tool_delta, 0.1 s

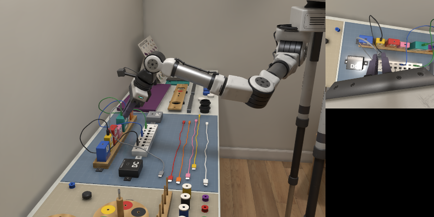R -142 437 1153, -50 86 12, -14 -22 97, 11. Base. Camera 1381, -1 34 94, 100 2 0

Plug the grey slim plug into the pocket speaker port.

R549477523500515521489 B500500500
